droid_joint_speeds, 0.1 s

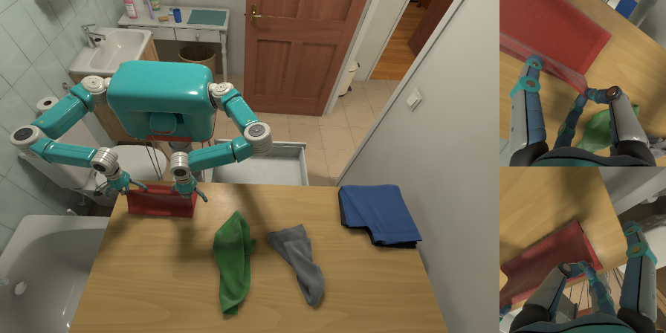R joints 81 44 -70 111 86 -89 -112, 408 -115 961, 5 1 -100, -96 -26 -5, 0, tips 0 2 121, 75 0 122, 0 11 122, -75 0 122. L joints 92 52 -85 113 -87 77 -116, 413 146 962, 4 -1 -100, -96 26 -4, 0, tips 0 12 121, 75 0 122, 0 1 123, -75 0 122. Torso joints 449. Base. Camera 883 376 1881, -57 2 -82, -3 100 4

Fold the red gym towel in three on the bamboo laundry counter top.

[-0.06, 0.04, -0.13, 0.29, -0.13, 0.13, -0.18, 1.00, 0.000, 0.000, 0.000, 0.000, 0.000, 0.000, 0.000, 0.000, 0.000, 0.000, 0.000, 0.000, -0.08, 0.03, -0.07, 0.33, -0.25, -0.10, -0.10, 1.00, 0.000, 0.000, 0.000, 0.000, 0.000, 0.000, 0.000, 0.000, 0.000, 0.000, 0.000, 0.000, 0.010, 0.000, 0.000, 0.00]
